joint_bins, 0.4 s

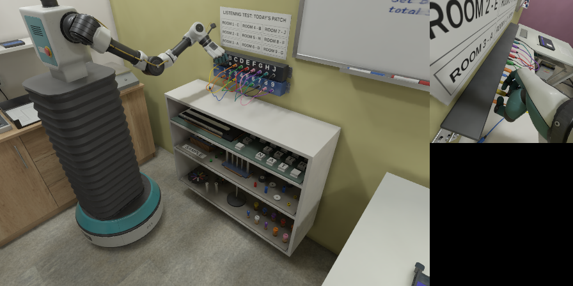R joints 44 16 68 -25 -93 91, 588 -479 1037, 34 -5 -94, -17 -99 0, 8, tips 17 31 106, 18 64 107, 7 45 68, -10 41 61, -22 39 55. Torso joints 413. Base. Camera -638 -1296 1549, 66 48 -58, 57 -82 -3

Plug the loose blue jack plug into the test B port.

120 125 158 123 112 114 17 128 128 128 129 127 128 128 127 132 128 128 129 128 128 131 128 128 128 128
